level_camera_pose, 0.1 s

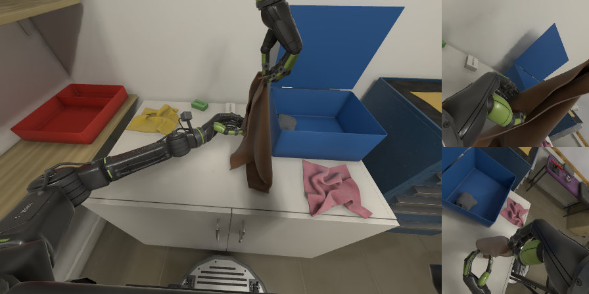R 113 190 410, -27 96 7, 93 28 -23, 0, tips 13 46 122, 26 54 125, 4 58 126, -12 51 122, -28 52 110. L 68 390 441, 99 10 -5, -6 1 -100, 40, tips 15 -19 124, 21 -74 126, 4 -75 125, -12 -74 122, -28 -76 109. Base. Head 3 49. Camera 574, 0 75 66, 100 0 0
R528548352473596507593528477000t500500500i500500500m500500500r500500500l500500500 L517597360599510495494501400040t500500500i500500500m500500500r500500500l500500500 B500500500 E500500

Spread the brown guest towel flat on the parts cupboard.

Rt506526485i494484492m501489495 L517597360599510495494501400032t500496500i500506500m500505500r500506500l500505500
